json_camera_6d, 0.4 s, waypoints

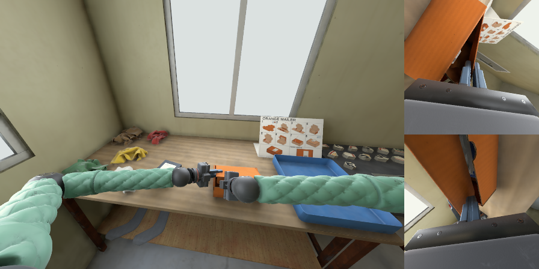R 98 237 654, -25 25 94, -10 96 -28, 0. L 92 199 701, 91 2 41, 8 -99 -13, 7. Base. Camera 623, 0 -88 -48
{"right": {"position": [0.098, 0.237, 0.654], "rotation": [0.964, 0.160, 0.214, -0.097, 0.956, -0.278], "gripper": 0.000}, "left": {"position": [0.092, 0.199, 0.701], "rotation": [-0.400, -0.153, 0.904, 0.083, -0.988, -0.130], "gripper": 0.007}, "base": [0.000, 0.000, 0.000]}

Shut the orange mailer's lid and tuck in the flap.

{"right": {"position": [0.103, 0.238, 0.632], "rotation": [0.968, 0.169, 0.184, -0.097, 0.934, -0.344], "gripper": 0.000}, "left": {"position": [0.092, 0.206, 0.701], "rotation": [-0.391, -0.197, 0.899, 0.072, -0.980, -0.184], "gripper": 0.007}, "base": [0.000, 0.000, 0.000]}
